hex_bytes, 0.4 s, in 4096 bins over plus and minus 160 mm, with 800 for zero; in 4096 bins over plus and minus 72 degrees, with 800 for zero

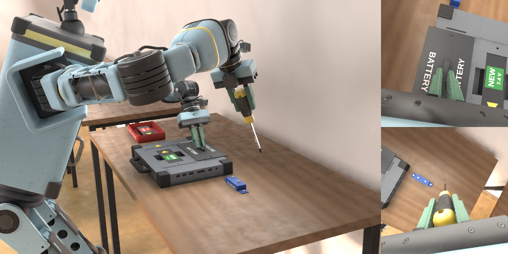R 134 301 1223, 31 93 19, 88 -20 -43, 33. L 10 522 1572, 19 87 -46, -93 1 -38, 11. Base. Camera 584, -1 28 96, 100 5 0

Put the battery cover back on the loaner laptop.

800800800800800800FF986385874E800800800FFF800800800
